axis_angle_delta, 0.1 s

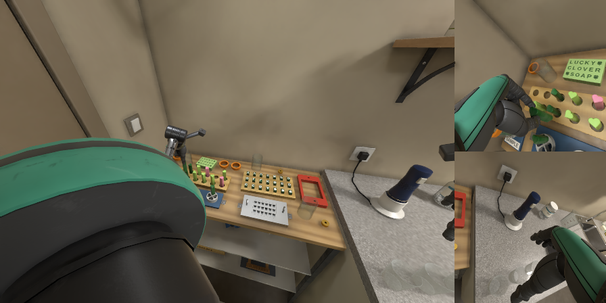R 562 -93 300, 0 0 -100, 100 0 0, 96, tips 15 -12 123, 21 106 124, 4 106 125, -13 107 122, -28 104 102. L 257 659 163, 0 1 -100, -20 -98 -1, 7, tips 15 -29 125, 16 -58 126, 6 -44 67, -10 -41 59, -22 -40 53. Base. Head 51 34. Camera 59 69 612, 52 64 -57, 78 -63 -1

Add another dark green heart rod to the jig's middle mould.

right position: 0.0 0.0 0.0
left position: 0.3 -5.7 -0.8; rotation: -0.26 0.06 0.96 2.2; gripper: 0.0; thumb: 0.0 -0.7 -0.1; index: 0.1 0.7 -0.2; middle: 0.0 0.0 0.0; ring: 0.0 0.0 0.1; little: 0.0 0.0 0.0
base: 0.0 0.0 0.0
head: -0.1 0.0
